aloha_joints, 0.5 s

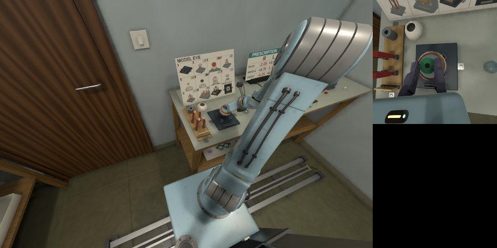R joints 57 19 7 130 -84 -43 -122, 430 -262 116, 72 12 -69, 16 -99 0, 30. Torso joints 460. Base. Camera 11 158 601, 59 -22 -78, -35 -94 0
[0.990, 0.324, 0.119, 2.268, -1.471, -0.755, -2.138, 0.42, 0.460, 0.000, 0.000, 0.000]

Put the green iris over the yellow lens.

[0.991, 0.332, 0.119, 2.272, -1.460, -0.757, -2.157, 0.37, 0.460, 0.000, 0.000, 0.000]
